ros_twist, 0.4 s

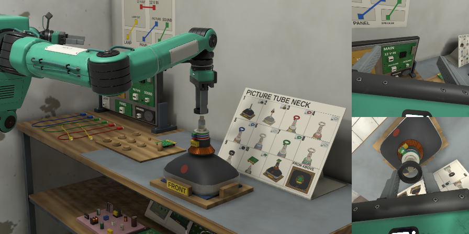R 503 -578 265, 1 0 -100, 44 90 0, 43. L 556 259 398, 85 -52 -10, -52 -85 -2, 110. Base. Camera -538 -1754 637, 61 76 -25, 78 -62 0

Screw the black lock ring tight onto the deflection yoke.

right_twist: {linear: {x: 0.008, y: -0.003, z: -0.027}, angular: {x: 0.00, y: 0.00, z: 0.00}}
right_gripper: {position: 0.033}
left_twist: {linear: {x: 0.000, y: 0.000, z: 0.000}, angular: {x: 0.00, y: 0.00, z: 0.00}}
left_gripper: {position: 0.110}
cmd_vel: {linear: {x: 0.000, y: 0.000}, angular: {z: 0.000}}
